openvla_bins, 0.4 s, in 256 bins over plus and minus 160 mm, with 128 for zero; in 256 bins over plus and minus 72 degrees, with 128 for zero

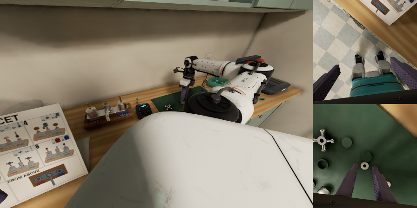R 196 -37 753, 0 77 64, 59 -51 62, 36. L -231 156 79, 0 77 64, 32 -60 73, 128. Base. Head -71 39. Camera 495, 0 -77 -63

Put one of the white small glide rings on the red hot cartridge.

128 131 130 128 128 128 71 128 128 128 128 128 128 255 128 128 128 128 128
